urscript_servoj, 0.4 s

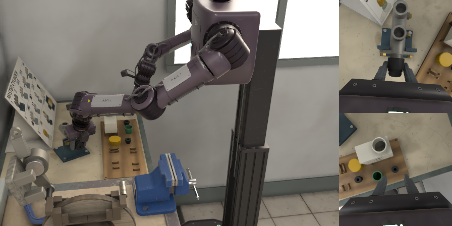R joints -32 52 -1 119 -44 -49 -90, 346 -326 904, 32 -6 -94, -19 -98 0, 45. L joints 53 1 -67 43 -52 -24 44, 577 -69 884, 17 -34 -93, -89 -46 0, 41. Torso joints 892. Base. Camera 422 1439 1880, -12 -86 -49, -99 13 2
servoj([-0.5510, 0.9046, -0.0116, 2.0705, -0.7613, -0.8577, -1.5744]) # right
rq_move(150) # right
servoj([0.9180, 0.0214, -1.1711, 0.7429, -0.9029, -0.4235, 0.7617]) # left
rq_move(161) # left
set_torso([0.892])
set_base([0.000, 0.000, 0.0000])

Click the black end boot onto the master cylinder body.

servoj([-0.5443, 0.9028, -0.0127, 2.0644, -0.7673, -0.8553, -1.5737]) # right
servoj([0.9423, -0.0449, -1.1724, 0.6381, -0.8880, -0.4044, 0.7323]) # left
rq_move(184) # left
set_base([0.000, 0.000, 0.0007])
